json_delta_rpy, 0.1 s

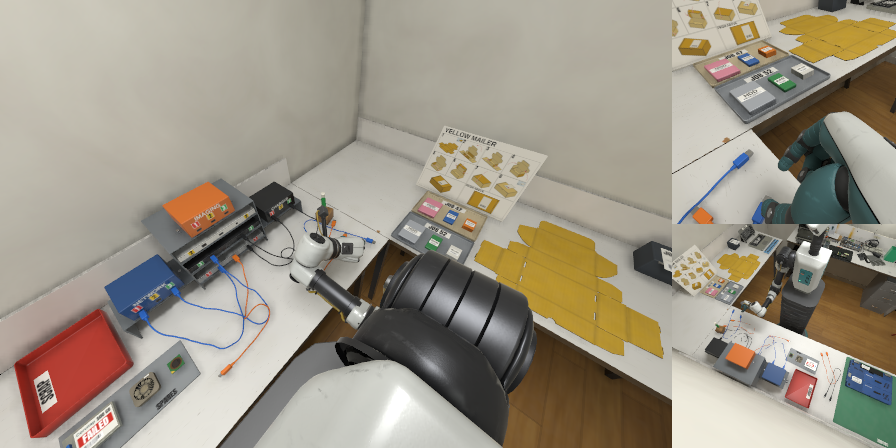R 300 -454 132, 36 -51 -78, -82 -58 0, 18, tips 15 23 125, 15 70 125, 7 44 74, -10 40 66, -22 39 59. Base. Head -50 48. Camera 41 -67 748, 43 -51 -75, -77 -64 0

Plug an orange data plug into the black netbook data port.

{"arm": {"position": {"x": 2.2, "y": -1.0, "z": -2.2}}}
